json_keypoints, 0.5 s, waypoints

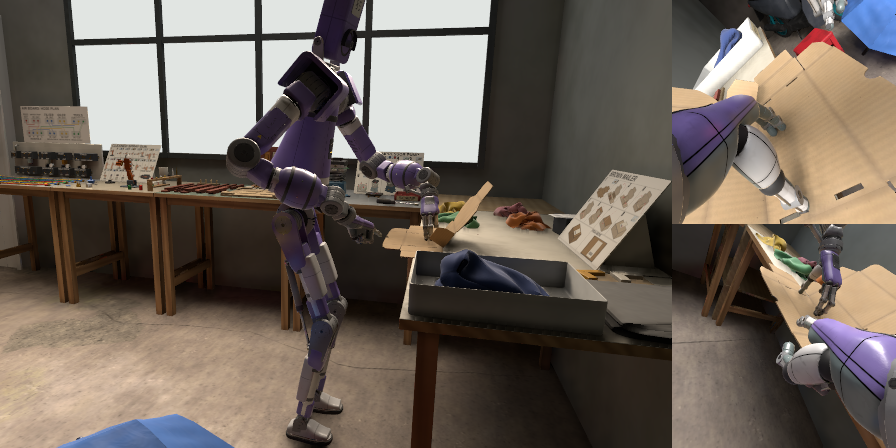R 197 -191 796, 10 13 -99, 62 77 16, 0, tips 31 78 95, 27 144 96, 5 40 64, -10 38 58. L 404 41 816, 11 -1 -99, -6 100 -1, 91, tips 14 6 124, 23 -100 125, 6 -99 125, -10 -40 64. Base. Camera 415 -1579 1165, -21 96 -20, 98 22 2
{"right": {"points": [185.0, -205.9, 914.7, 191.0, -198.4, 794.6, 203.5, -183.0, 797.9], "thumb": [31.5, 78.2, 95.3], "index": [26.8, 143.8, 96.3], "middle": [5.2, 39.9, 63.6], "ring": [-9.8, 37.6, 58.5]}, "left": {"points": [390.8, 41.4, 935.1, 401.1, 95.8, 815.2, 407.6, -14.6, 816.6], "thumb": [14.2, 6.1, 124.4], "index": [23.5, -99.7, 125.3], "middle": [6.0, -99.4, 125.0], "ring": [-10.0, -40.5, 64.2]}, "base": [0.0, 0.0, 0.000]}

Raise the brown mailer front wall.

{"right": {"points": [160.0, -134.9, 851.1, 173.9, -122.5, 732.1, 188.4, -109.6, 736.8], "thumb": [31.7, 78.0, 95.2], "index": [26.9, 144.3, 95.8], "middle": [5.2, 39.9, 64.2], "ring": [-9.8, 38.1, 58.8]}, "left": {"points": [391.0, 42.6, 927.0, 400.2, 98.4, 807.7, 407.6, -11.1, 807.6], "thumb": [15.3, 4.5, 124.7], "index": [23.6, -98.1, 126.0], "middle": [6.0, -98.5, 125.2], "ring": [-10.0, -40.5, 63.1]}, "base": [0.3, -0.3, 0.000]}
